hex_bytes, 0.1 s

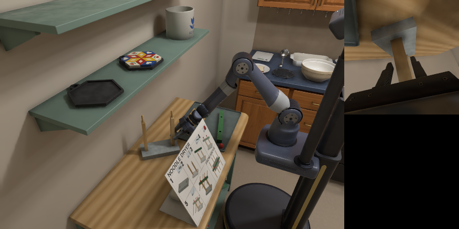R -8 913 1078, -76 62 -19, 24 0 -97, 45. Base. Camera 1865, -1 58 82, 100 2 0

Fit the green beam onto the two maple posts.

80E8027C780080080096E800800800
